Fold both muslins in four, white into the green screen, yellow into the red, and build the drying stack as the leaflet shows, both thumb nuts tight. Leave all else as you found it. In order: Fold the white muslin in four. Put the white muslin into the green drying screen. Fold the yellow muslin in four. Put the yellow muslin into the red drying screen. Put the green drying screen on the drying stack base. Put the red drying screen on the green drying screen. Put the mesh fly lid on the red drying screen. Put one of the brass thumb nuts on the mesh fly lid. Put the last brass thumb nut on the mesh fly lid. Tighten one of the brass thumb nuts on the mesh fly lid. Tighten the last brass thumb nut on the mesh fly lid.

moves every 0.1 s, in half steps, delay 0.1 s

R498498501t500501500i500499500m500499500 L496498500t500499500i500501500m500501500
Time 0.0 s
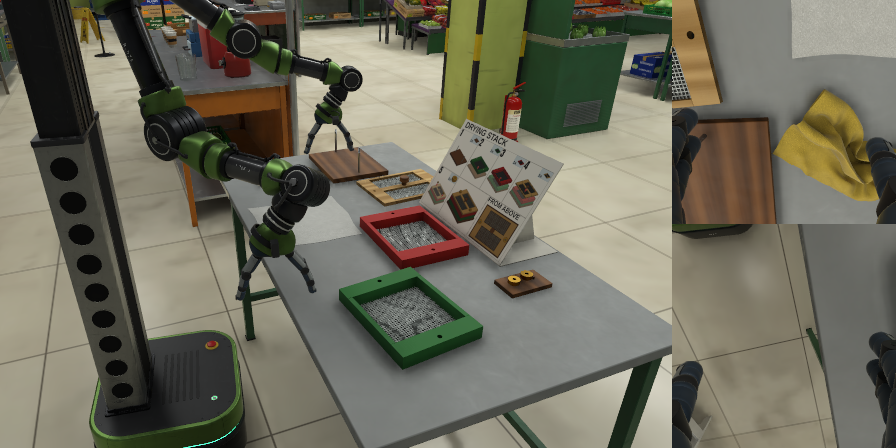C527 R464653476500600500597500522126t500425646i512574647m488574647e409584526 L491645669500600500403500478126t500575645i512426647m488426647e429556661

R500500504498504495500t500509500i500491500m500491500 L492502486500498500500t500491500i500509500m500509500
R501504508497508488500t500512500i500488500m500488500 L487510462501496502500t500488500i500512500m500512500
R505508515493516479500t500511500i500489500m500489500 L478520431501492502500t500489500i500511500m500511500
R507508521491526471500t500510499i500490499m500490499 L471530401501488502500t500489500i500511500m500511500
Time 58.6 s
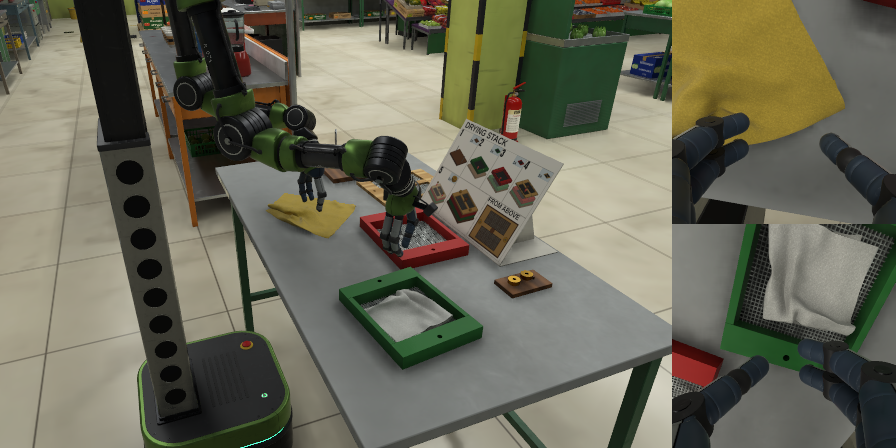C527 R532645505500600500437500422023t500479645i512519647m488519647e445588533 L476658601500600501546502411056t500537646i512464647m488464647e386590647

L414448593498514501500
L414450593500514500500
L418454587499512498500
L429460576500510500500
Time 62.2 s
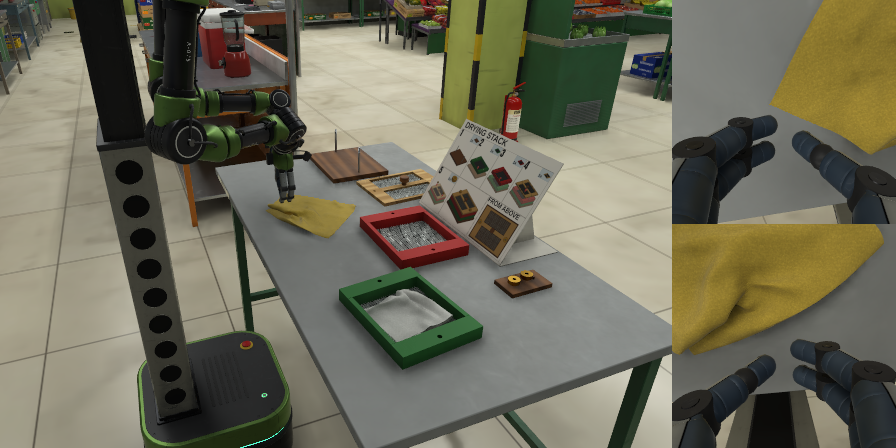C527 R456658604500600495540496408012t500485646i512514647m488514647e410587525 L450665657500600504501504400012t500515646i512486647m488486647e372589641

R432540578504478498500
R455530551502486499500
hold
R490508511
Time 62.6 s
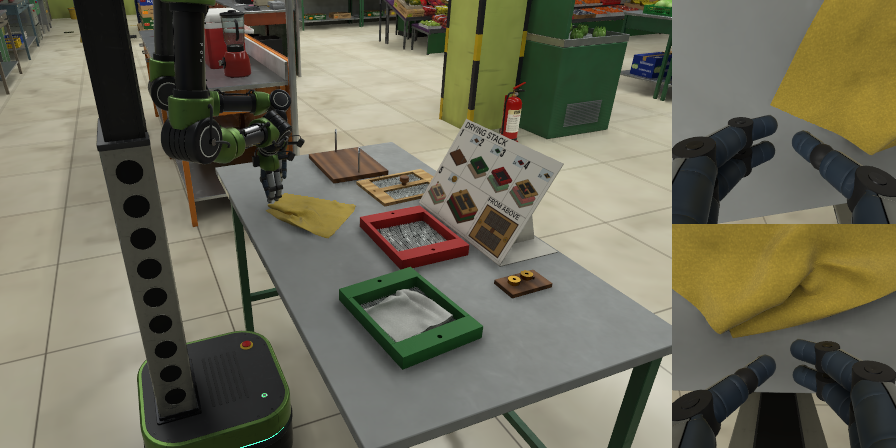C527 R446664615502600496550495414012t500485646i512514647m488514647e418588526 L450665657500600503501504400012t500515646i512486647m488486647e372589641

R497502503503498501500
hold
hold
hold
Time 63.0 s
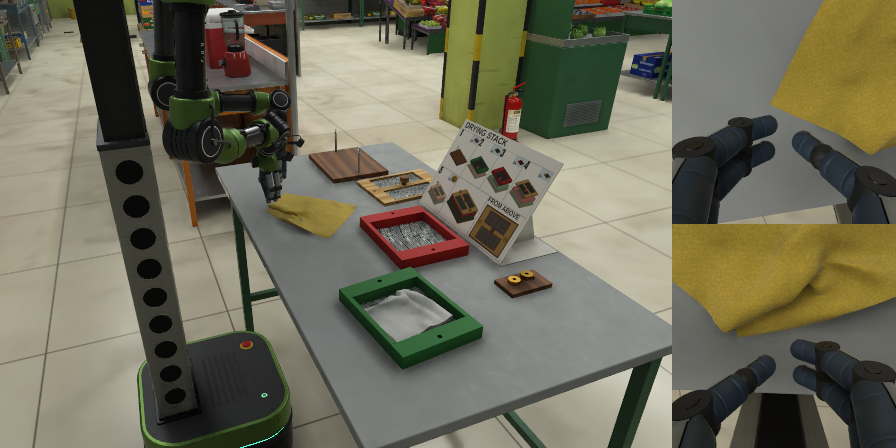C527 R446664616502600497551496414012t500485646i512514647m488514647e418588527 L450665657500600504501504400012t500515646i512486647m488486647e372589641

hold
hold
L499500498
R500500500
hold
hold
R499500498
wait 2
R506532504 L514532496
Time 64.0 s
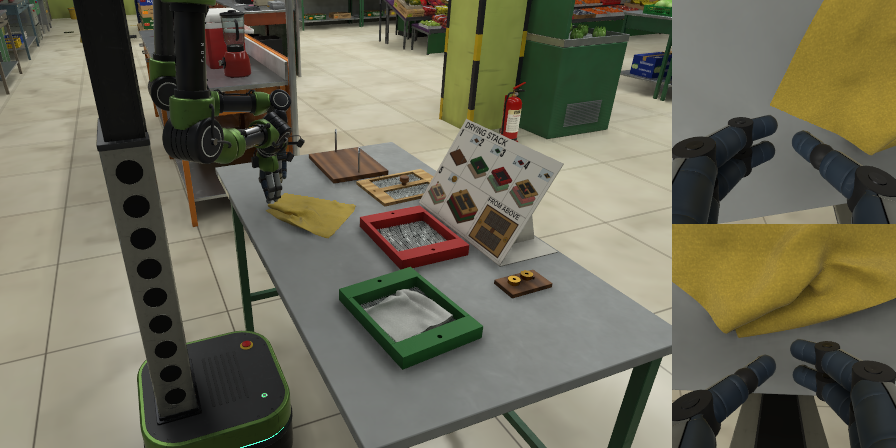C527 R446664616502600497551497414012t500485646i512514647m488514647e418588527 L450665657500600503501503400012t500515646i512486647m488486647e372589641

R512562508 L526562495
R515578509500502500500 L526576495
R511572506 L516570497
R505548502 L508546499
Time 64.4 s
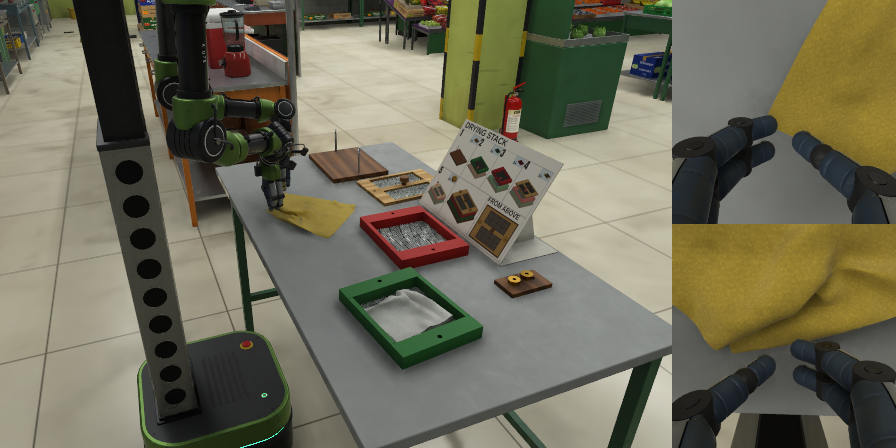C527 R448674618501600497551497414012t500485646i512514647m488514647e420589531 L454675656499600503501503400012t500515646i512486647m488486647e378590643

hold
L499508498
hold
R497500499
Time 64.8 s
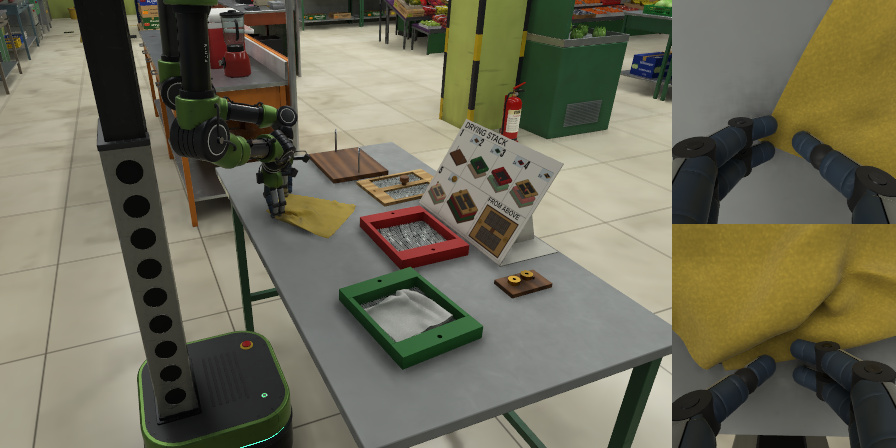C527 R448678618502600497551497414012t500485646i512514647m488514647e420589532 L454678656500600503501503400012t500515646i512486647m488486647e379590644

hold
hold
R498500501 L498502501
R498502501
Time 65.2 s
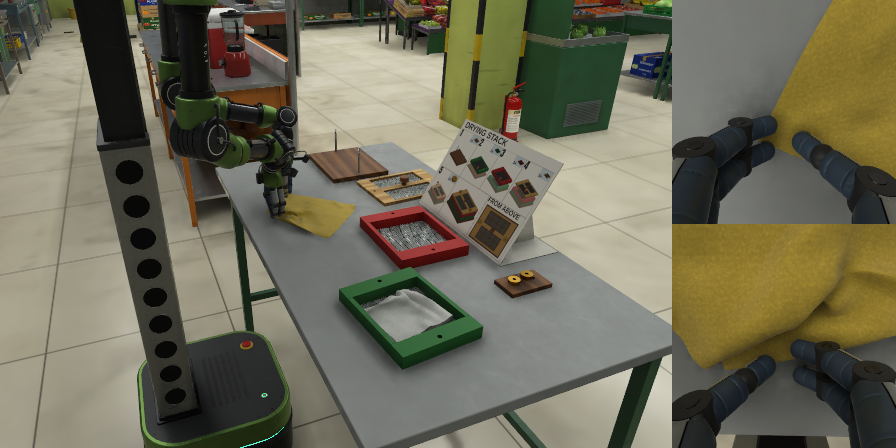C527 R448678618502600497551497414012t500485646i512514647m488514647e420589532 L454678656500600503501503400012t500515646i512486647m488486647e379590644

R497504499 L497502499
R499504498 L499502498
R499504498 L499504498
R498504496 L499504503
R492504486 L506502519
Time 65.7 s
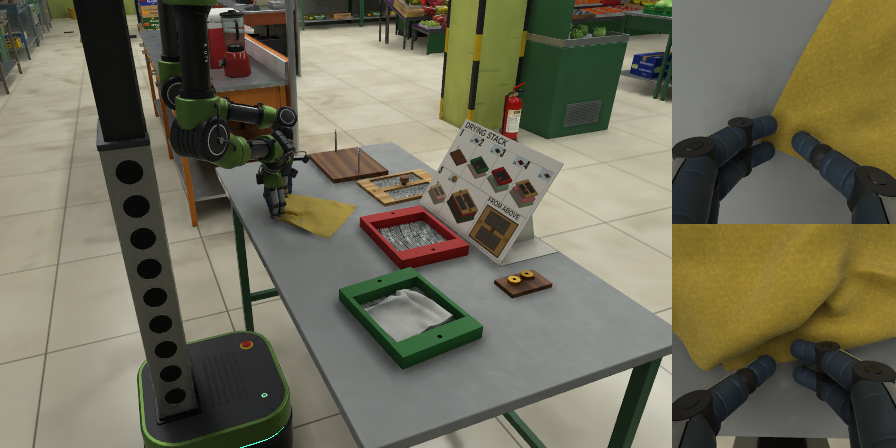C527 R448678618502600497551497414012t500485645i512514647m488514647e421589533 L454678656500600503501503400011t500515645i512486647m488486647e379590644

R484504474 L513502538
R477502462 L521500556
R472502456 L526500567
R472502456 L526500569
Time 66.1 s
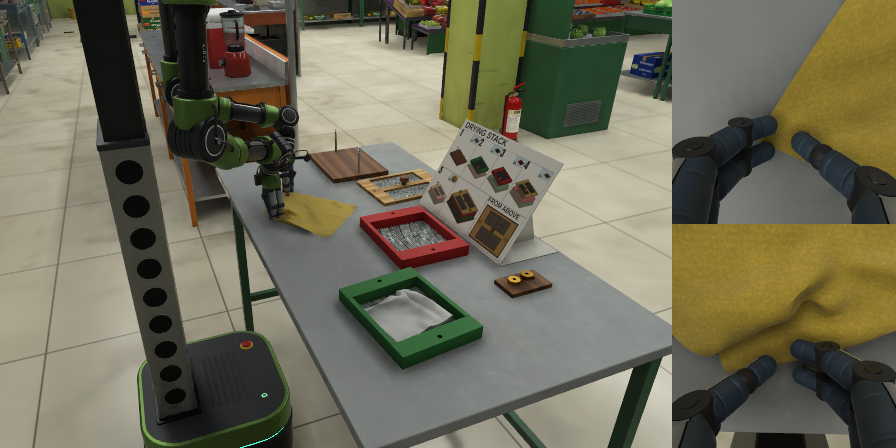C527 R446678614502600497551497414011t500485645i512514647m488514647e419589528 L456678662500600503501503400011t500515645i512486647m488486647e384590645

R472502462i500501500 L527500565
R475502474 L521500552t500501501
R479502483t500499501 L517500538
L511500524
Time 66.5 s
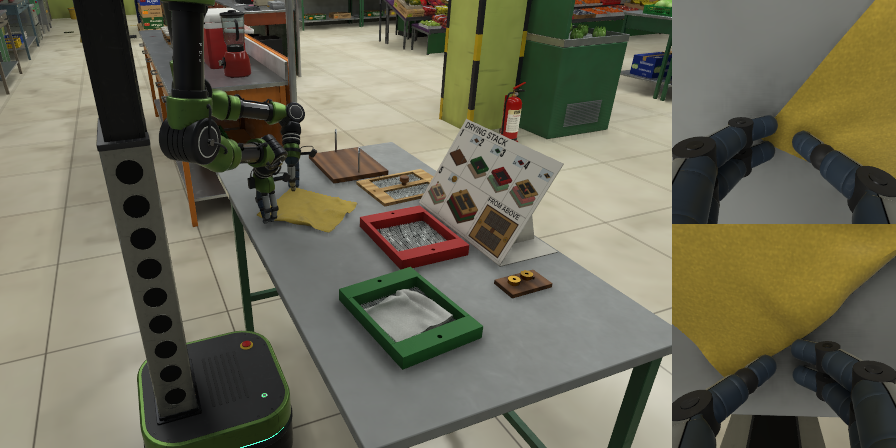C527 R442678609502600497551497414012t500485645i512514647m488514647e417588523 L460678672500600503501503400012t500515646i512486647m488486647e391590649

hold
hold
hold
Rt500499500 Lt500500499
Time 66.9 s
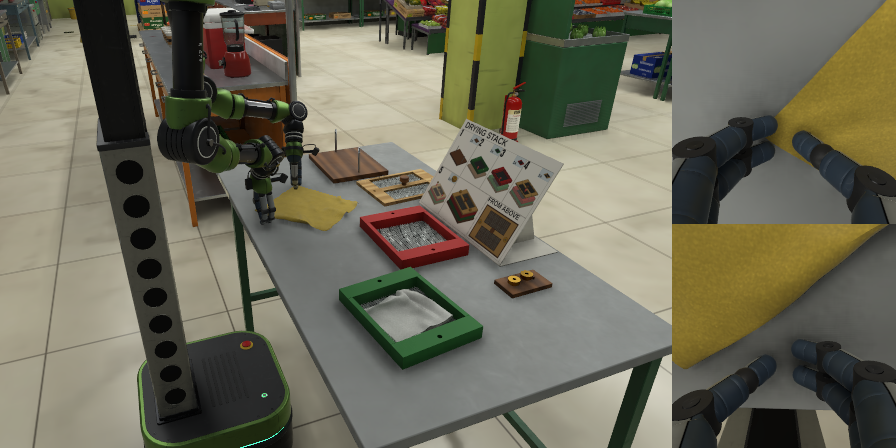C527 R441678608502600497551497414012t500485646i512514647m488514647e417587523 L462678674500600503501503400012t500515646i512486647m488486647e392590649

hold
R497498499
R497476499
R500450500t500495500i500504500m500504500
R511426500500506500500t500487500i500512500m500513500
R527420501500516500500t500480500i500520500m500520500 L497494499t500500501
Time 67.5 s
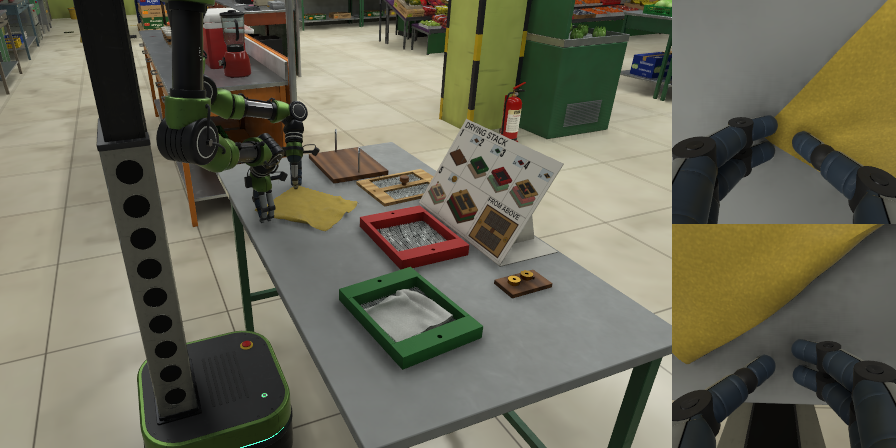C527 R441676608501600497551497414014t500484646i512515647m488514647e416587522 L462678674500600503501503400012t500515645i512486647m488486647e392590650

R545438504500528500500t500483500i500518500m500518500 L497472499
R560462506500538500500 L497446497500502500500t500504501i500495500m500495500
R571482508499544498500 L493426485499508498500t500513500i500487500m500487500
R576490508499548498500 L484420468500518500500t500520500i500479500m500479500
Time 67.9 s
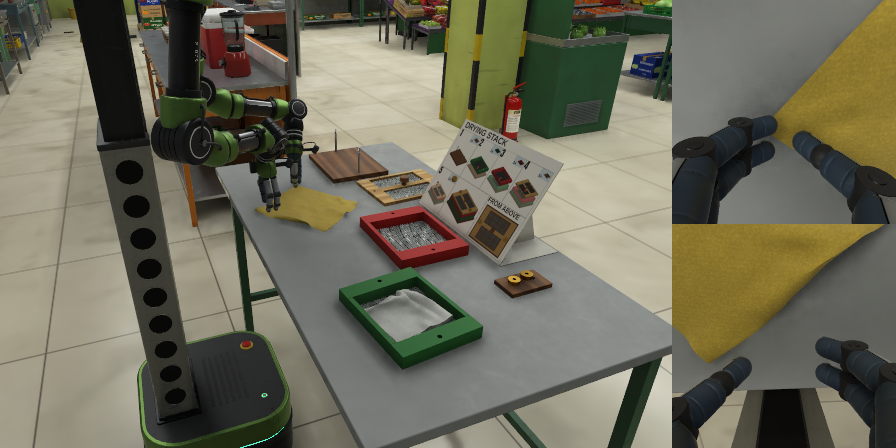C527 R448665609501600497537497407054t500464646i512535647m488534647e414587522 L461673674500600503501503400016t500517646i512484647m488484647e390590648

R580494508499550498500 L473438444500530500500t500518500i500482500
R580496508500550500500m500501500 L465462426500540500500
R579496506499550498500 L459482413500546500500
R580496508499550498500 L457492408500550500500
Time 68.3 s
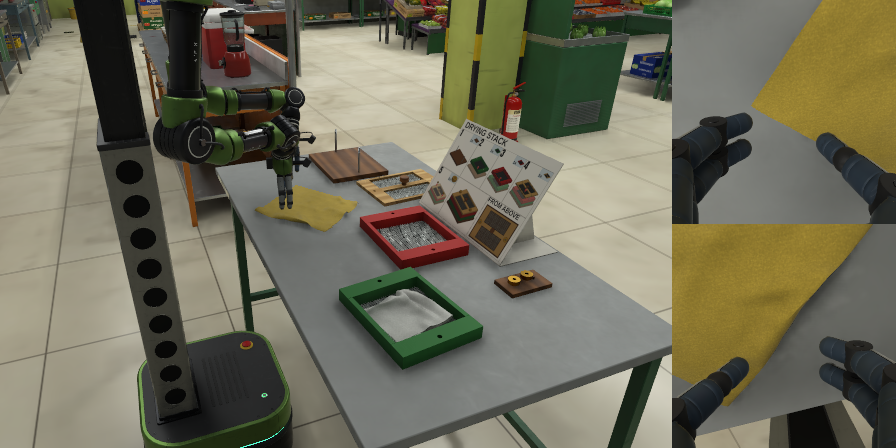C527 R460664611500600497511497401056t500463646i512536647m488536647e414588527 L458664665501600504485504401054t500536646i512465647m488465647e382590645

R580496508499550498500 L457494408500550500500
R580496508501550497500 L457494409500550500500
R580498508501550497500 L462496419498546501500
R580496508501550497500 L465496432498538501500
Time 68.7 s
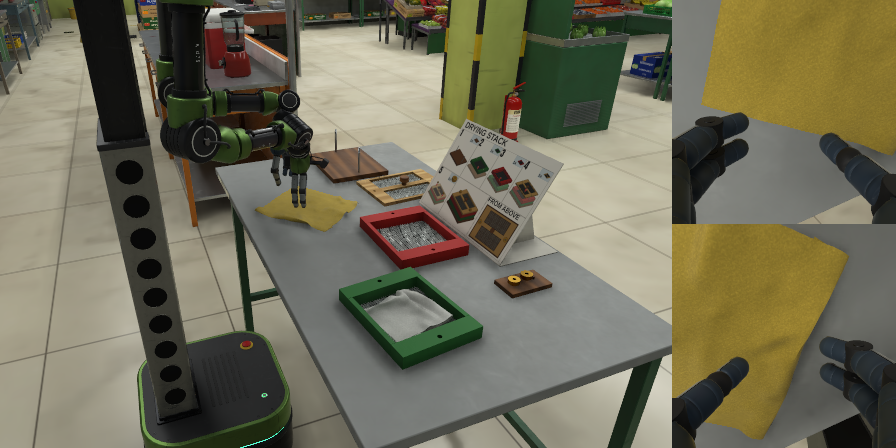C527 R473664612499600497484496401056t500463646i512536647m488536647e417589533 L451663651502600504459504409056t500537646i512464647m488464647e375589644

R580496508500550500500 L478498455498524501500
R578496509500548500500
R569496507500542500500 L493500490
R557498505499536498500
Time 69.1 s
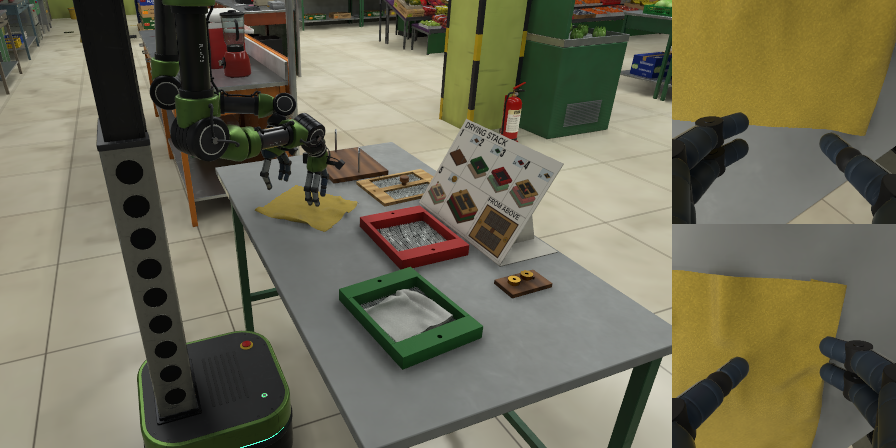C527 R486664613498600497458497409056t500463646i512536647m488536647e421590539 L448663644502600503447504415056t500537646i512464647m488464647e373589645

R538498503499524498500
hold
hold
hold
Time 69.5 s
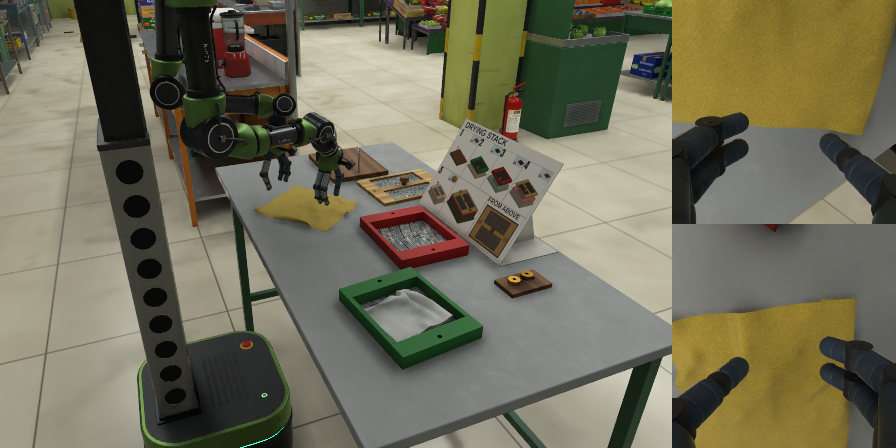C527 R492663614498600497447496415056t500463646i512536647m488536647e424590541 L448663644502600503447503415056t500537646i512464647m488464647e373589645

hold
R500536500 L502538499500502500500
R500572500 L504572498
R500588500500502500500 L504588498
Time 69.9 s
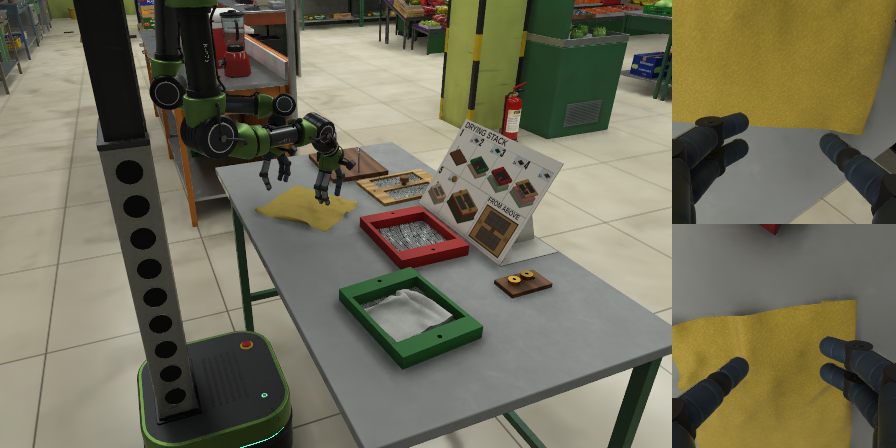C527 R492664614498600497447497416056t500463646i512536647m488536647e424590541 L448664644502600503447503415056t500537646i512464647m488464647e373589645

R499580498 L502578499
R499552498 L500552500
hold
hold
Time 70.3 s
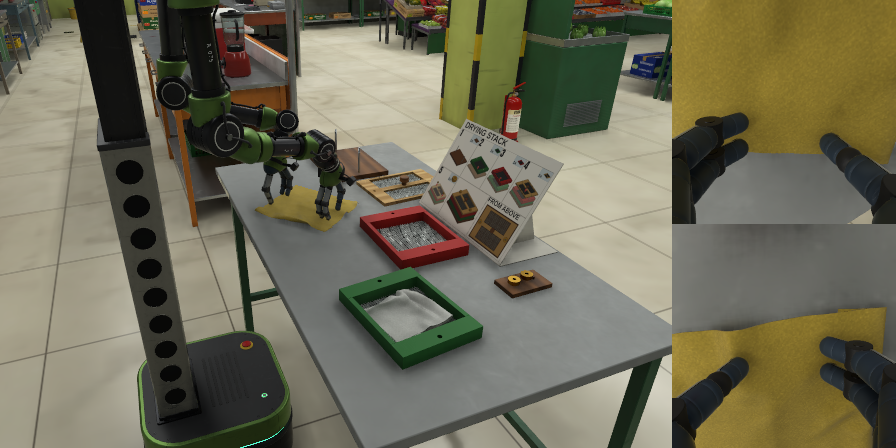C527 R493677614498600497446496416056t500463646i512536647m488536647e427590544 L449677644501600503446503416056t500537646i512464647m488464647e377590645

R497502499
hold
Lt500500499
hold
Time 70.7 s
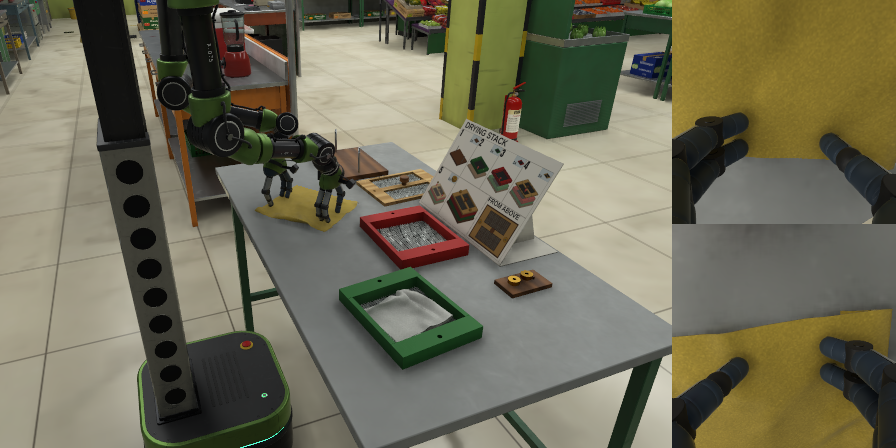C527 R492678614498600497446497416056t500463646i512536647m488536647e427590544 L448678644502600503446503416056t500537646i512464647m488464647e378590645

hold
R499502498 L499502498
Rt500499500
R499504498 L499502498
hold
L498504501
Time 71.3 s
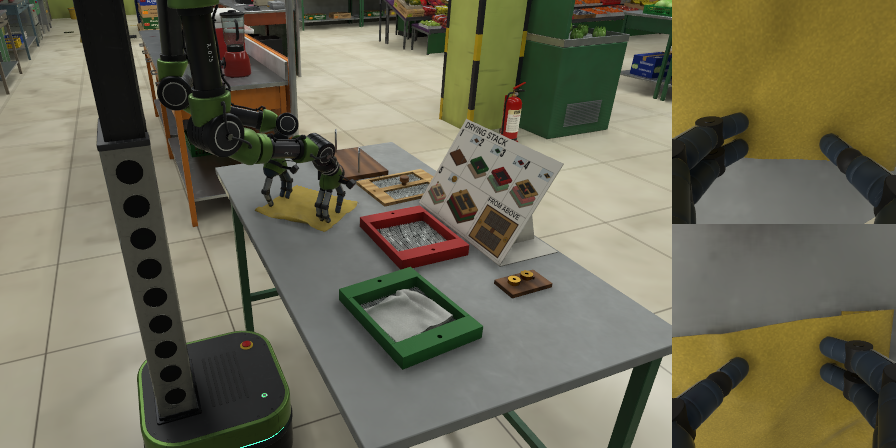C527 R492678614498600497446497416056t500463645i512536647m488536647e427590544 L448678644502600503446503416055t500537645i512464647m488464647e378590645

R499504498t500504500i500496500m500496500 Lt500496501i500504500m500504500
R497504499t500503500i500498500m500497500 L500504500t500497500i500503499m500503499
Rt500507499i500495499m500495499 Lt500493500i500505499m500506499
R497506499t500511498i500492498m500492498 Lt500489498i500508498m500508498
Ri500492498m500492498 L500502500m500507499
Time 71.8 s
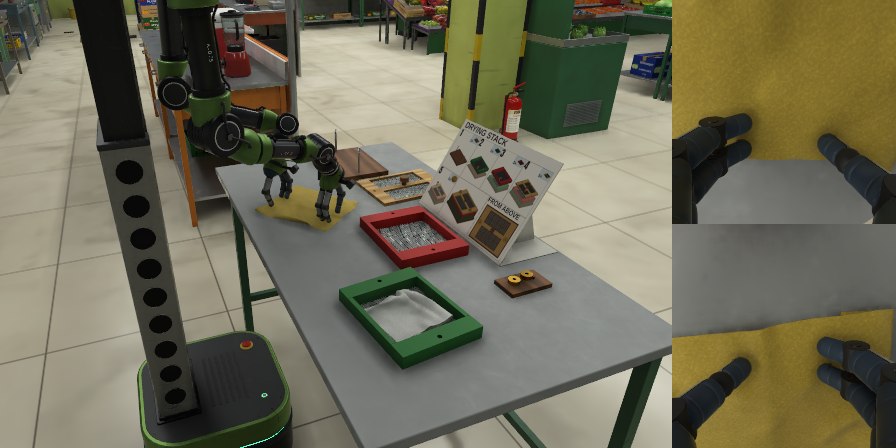C527 R493678614499600498446497416048t500468645i512532646m488532646e427590544 L449678644501600502446502416047t500533645i512468646m488469646e378590645

R497504499t500508499i500492499m500493499 Lt500491498i500507499m500507499
R499498498500500500500t500506500i500494500m500494500 L499498498500500500500t500503502i500498501m500498501
Rt500505500i500494500m500495500 L497498499t500500501i500501501m500501500
R499498498t500505500i500495500m500495500 Lt500496500i500504500m500504500
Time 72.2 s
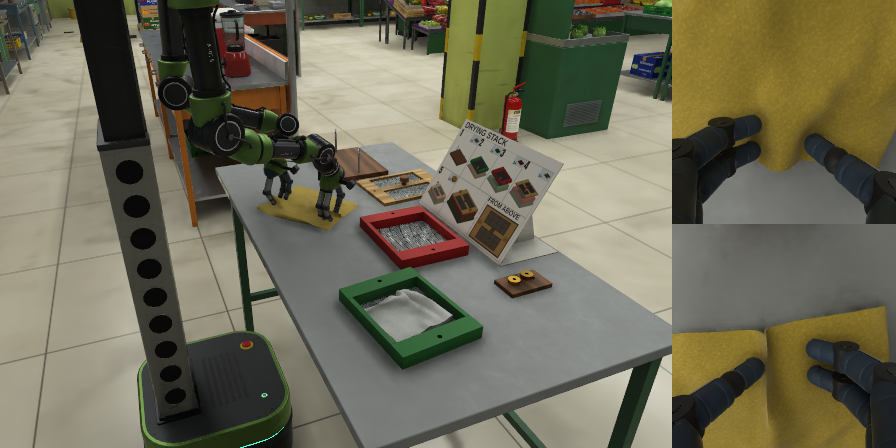C527 R493679614498600498446497416029t500478643i512524645m488524645e427590544 L449679644501600502446503416035t500526644i512473645m488474646e378590645

Rt500505499i500495499m500495499 Lt500492498i500507499m500507499
Rt500505499i500495499m500495499 Li500506499m500506499
Rt500502500i500497500m500497500 Lt500496500m500504500
Rt500499501i500499501m500500501 Lt500500501i500501500m500501500
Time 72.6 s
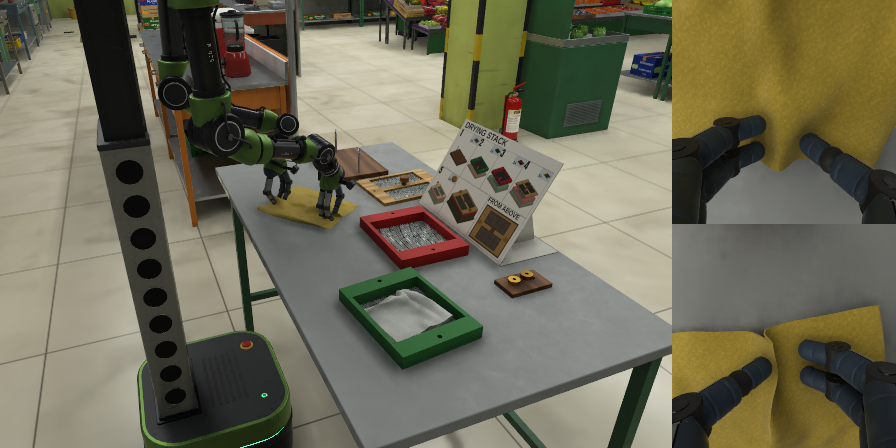C527 R493679614498600498446497416018t500483643i512518644m488518644e427590544 L449679644501600502446502416023t500519643i512479645m488479645e378590645

Ri500501502 Lt500502502i500500501m500500501
R496500500t500498501m500501501 L499500498
R494504501m500501501 L499504498502500499500t500501501
R494506501498500501500t500498501i500501500 L501506497t500498500i500502500m500501500
R494508501t500497501i500502500m500502500 Lt500499500i500501500
Rt500495502i500503501m500503501
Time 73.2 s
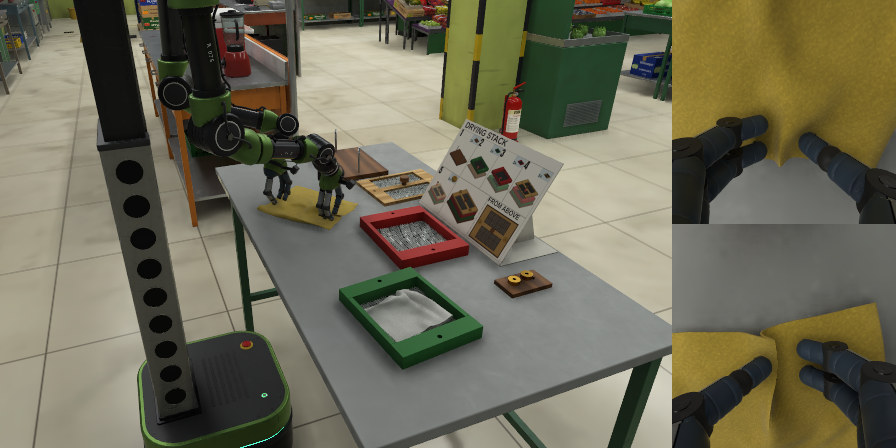C527 R492679614499600498446497416020t500482644i512518646m488519646e427590544 L449679644501600503446503416023t500520644i512480646m488480646e378590645

Rt500498502i500499501m500499501
Rt500499501i500499500m500499500 Lt500497500i500503500m500503500
R495506498t500503500i500496499m500496499 L502504499t500494499i500505499m500506499
Rt500507498i500493498m500493498 Li500506499
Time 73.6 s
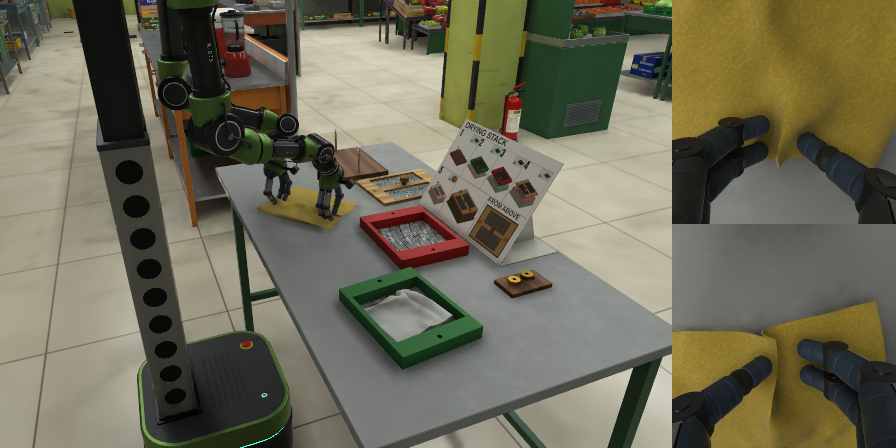C527 R492679615499600497446497416020t500482644i512519646m488519646e427590545 L449679643502600503446503416019t500518644i512481646m488482645e379590645

Lt500494499i500505499m500505499
Rt500505499i500494499m500495499 Lt500496499i500504499m500504499
Rt500503499m500496499 Lt500496499i500504499m500504500
R496504500i500496499 L499504498t500497499
